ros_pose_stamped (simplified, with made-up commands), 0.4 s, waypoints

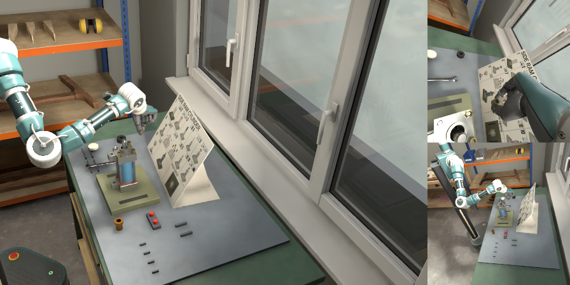R 332 -513 1042, -1 0 -100, 99 15 -1, 1, tips 15 35 124, 16 58 125, 6 45 63, -10 42 56, -22 42 51. Base. Camera -837 -1258 1920, 77 30 -56, 40 -92 6
pose: {position: {x: 0.3317, y: -0.5128, z: 1.0415}, orientation: {x: -0.653, y: -0.757, z: 0.004, w: 0.001}}
gripper: {position: 0.0015}
thumb: {thumb_x: 0.0152, thumb_y: 0.0354, thumb_z: 0.1243}
index: {index_x: 0.0160, index_y: 0.0584, index_z: 0.1253}
middle: {middle_x: 0.0063, middle_y: 0.0453, middle_z: 0.0630}
ring: {ring_x: -0.0104, ring_y: 0.0421, ring_z: 0.0561}
little: {little_x: -0.0220, little_y: 0.0420, little_z: 0.0512}
base: {forward: 0.0000, left: 0.0000, turn_left: 0.000}

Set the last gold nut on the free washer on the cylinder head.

pose: {position: {x: 0.3123, y: -0.4985, z: 1.0504}, orientation: {x: -0.468, y: -0.884, z: 0.003, w: 0.003}}
gripper: {position: 0.0000}
thumb: {thumb_x: 0.0168, thumb_y: 0.0464, thumb_z: 0.1210}
index: {index_x: 0.0177, index_y: 0.0477, index_z: 0.1216}
middle: {middle_x: 0.0063, middle_y: 0.0454, middle_z: 0.0631}
ring: {ring_x: -0.0106, ring_y: 0.0423, ring_z: 0.0558}
little: {little_x: -0.0216, little_y: 0.0421, little_z: 0.0513}
